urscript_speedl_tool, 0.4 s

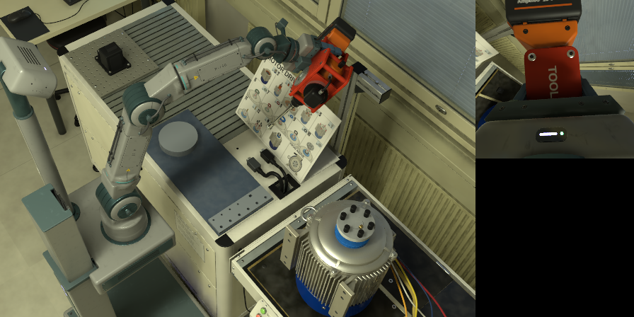R 277 1167 1196, 87 45 18, 47 -88 -3, 76. Base. Camera 1798, 1 81 59, 100 -2 0

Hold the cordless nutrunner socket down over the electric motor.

speedl(in_tool([0.192, -0.160, -0.012, 0.37, 0.14, 0.04]), a=5)
rq_move(102)
set_base([0.000, 0.000, 0.000])
